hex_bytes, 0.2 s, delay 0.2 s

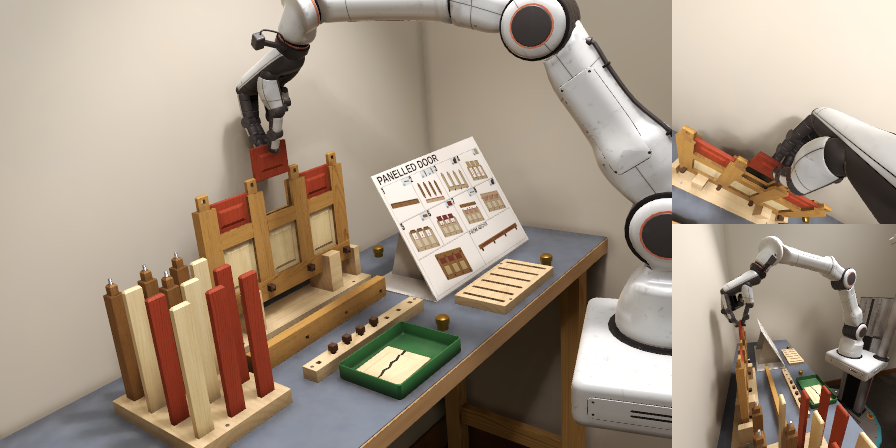R -163 237 1318, -1 100 0, -73 -1 69, 2, tips 21 53 177, 34 76 178, 9 77 178, -14 61 79, -31 60 72. Base. Camera 610, -3 30 95, 99 11 0

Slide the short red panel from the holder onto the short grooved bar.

7FE7FF83D800800800FFF800800800800800800800800800800800800800800800800800800
